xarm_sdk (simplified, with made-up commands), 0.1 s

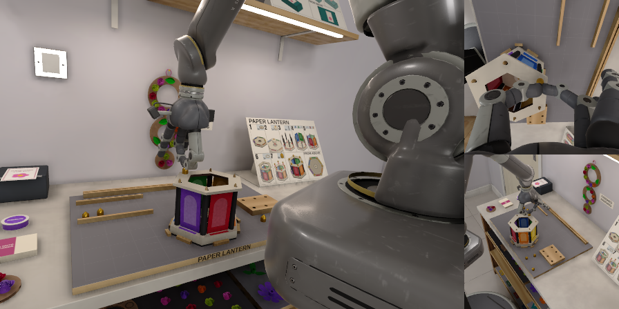R 531 -78 160, 5 -2 -100, 93 -36 5, 0, tips 0 -10 154, 30 114 165, 0 9 158, -30 116 164. Base. Camera 38 386 351, 58 -78 -21, -78 -61 10
arm.set_servo_cartesian([530.8, -78.0, 160.0, 177.0, -0.1, 68.7])
arm.set_gripper_position(0)
arm.move_thumb(0.0, -10.0, 153.9)
arm.move_index(30.3, 114.2, 165.1)
arm.move_middle(0.0, 8.7, 158.1)
arm.move_ring(-30.3, 116.2, 164.0)
base.move(0.0, 0.0, 0.0)

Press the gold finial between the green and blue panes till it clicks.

arm.set_servo_cartesian([527.9, -77.1, 143.0, 177.5, 0.0, 68.6])
arm.move_thumb(0.0, -8.3, 156.0)
arm.move_index(30.3, 114.9, 164.5)
arm.move_middle(0.0, 1.9, 157.0)
arm.move_ring(-30.3, 115.7, 163.5)
